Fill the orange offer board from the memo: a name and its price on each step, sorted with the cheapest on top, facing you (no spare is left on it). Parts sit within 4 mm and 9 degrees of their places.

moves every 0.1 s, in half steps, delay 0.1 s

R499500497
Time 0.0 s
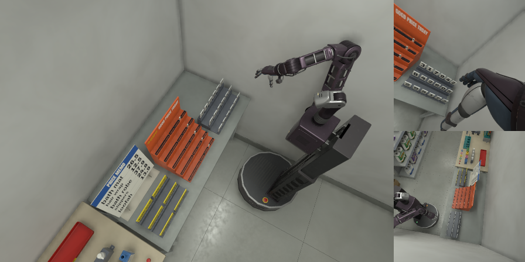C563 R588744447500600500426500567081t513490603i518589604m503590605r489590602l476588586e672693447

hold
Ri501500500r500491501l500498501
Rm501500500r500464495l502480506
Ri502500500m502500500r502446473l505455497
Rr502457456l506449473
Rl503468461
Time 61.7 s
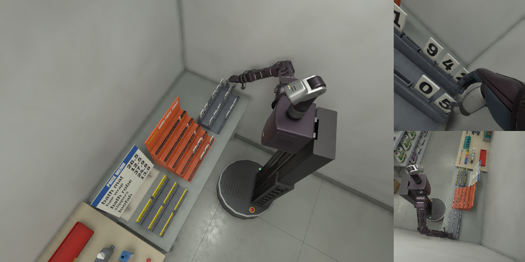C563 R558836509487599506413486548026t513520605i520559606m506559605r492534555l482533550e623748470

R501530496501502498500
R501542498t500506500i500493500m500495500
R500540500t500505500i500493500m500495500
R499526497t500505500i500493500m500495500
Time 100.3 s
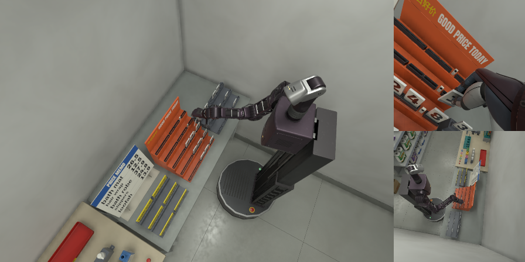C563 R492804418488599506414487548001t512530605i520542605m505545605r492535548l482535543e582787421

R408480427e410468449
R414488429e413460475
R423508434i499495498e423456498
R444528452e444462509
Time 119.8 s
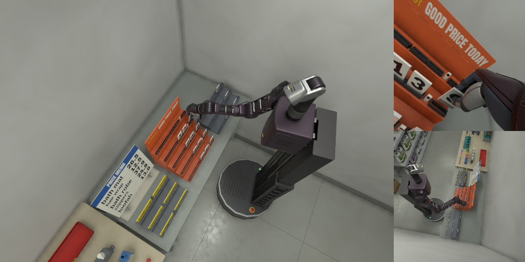C563 R485808429488599507414486548001t513530604i521543606m506545605r491536547l482535543e576784423

R503510499
hold
Rt502509497m499497499
hold
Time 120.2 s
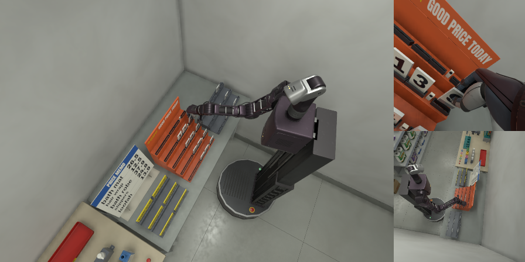C563 R485809429487599507414486548001t513530604i521543606m506545605r491536547l482535543e577784423

R500500500497506495500
R497502501495516490500
R496504501493520489500
R496508499
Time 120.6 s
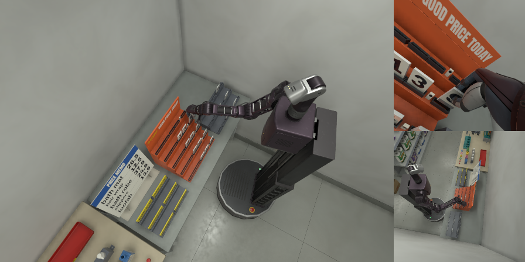C563 R485810429493600504417492556001t513530604i521543606m505545605r491536547l482535543e573784421

R499510497
R501510498
R501512496
R501512496
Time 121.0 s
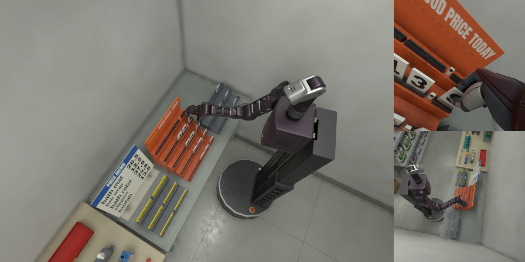C563 R485812429494600504418493557001t513530604i521543606m505545605r491536547l482535543e573784420

R501510498
R501510498
R501512498
R501512498i498494497m500496498
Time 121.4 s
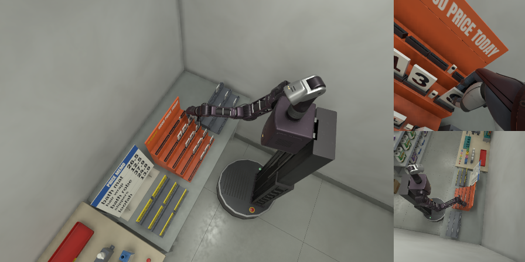C563 R485814429494600504418493557001t513530604i521543606m505545605r491536547l482535543e574784420

R501510498
R501506498
hold
R499500496
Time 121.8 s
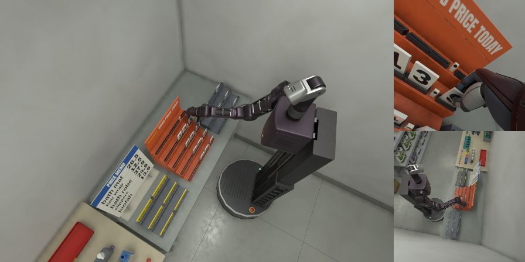C563 R485816429494600504418493557001t513530604i521543605m505545605r491536547l482535543e574784420

hold
hold
hold
R501498498t502508498i498495499m500497499
Rt501503499i499498499m500499499
